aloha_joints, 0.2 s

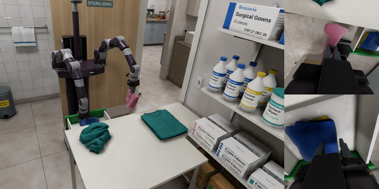R joints -11 67 30 63 -1 21 13, 478 -109 744, -1 -1 -100, -4 -100 1, 50. L joints 17 42 13 83 0 42 -18, 504 326 980, -1 0 -100, -1 -100 0, 11. Torso joints 779. Base. Camera 1825 -456 1815, -73 49 -48, 51 86 10
[0.299, 0.730, 0.232, 1.443, -0.001, 0.740, -0.306, 0.11, -0.189, 1.171, 0.522, 1.095, -0.011, 0.364, 0.236, 0.53, 0.779, 0.000, 0.000, 0.000]

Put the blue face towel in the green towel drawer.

[0.298, 0.730, 0.232, 1.443, -0.003, 0.740, -0.300, 0.00, -0.190, 1.187, 0.520, 1.084, -0.012, 0.360, 0.236, 0.53, 0.779, 0.000, 0.000, 0.000]
